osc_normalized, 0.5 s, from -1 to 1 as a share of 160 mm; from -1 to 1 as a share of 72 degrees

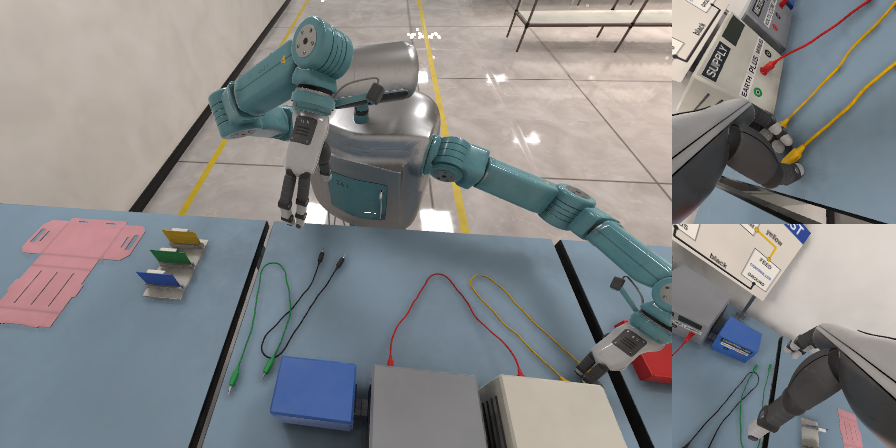R 494 45 1189, 0 0 -100, 100 0 0, 96, tips 15 -12 123, 21 106 124, 4 106 125. L 436 648 840, 8 11 -99, -82 57 0, 29, tips 16 -25 124, 21 -69 125, 4 -69 125. Base. Camera 810 245 1556, -57 -29 -77, -41 91 -4

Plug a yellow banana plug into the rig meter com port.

[0.000, 0.000, 0.000, 0.000, 0.000, 0.000, -1.00, 0.000, 0.000, 0.000, 0.000, 0.000, 0.000, 0.000, 0.000, 0.000, 0.000, 0.000, -0.017, 0.000, 0.000, 0.000, 0.60, -0.003, -0.032, 0.002, 0.006, 0.025, 0.000, 0.000, 0.034, 0.000, 0.000, 0.000, 0.000]
